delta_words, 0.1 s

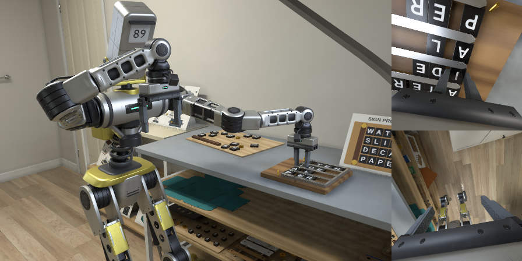R -105 212 944, 0 100 0, -70 0 -71, 110. L 417 483 1304, 0 100 0, -71 0 71, 33. Base. Camera 519, -1 24 97, 100 4 0

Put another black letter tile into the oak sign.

R right 0 L down 1 open 14 B500500500
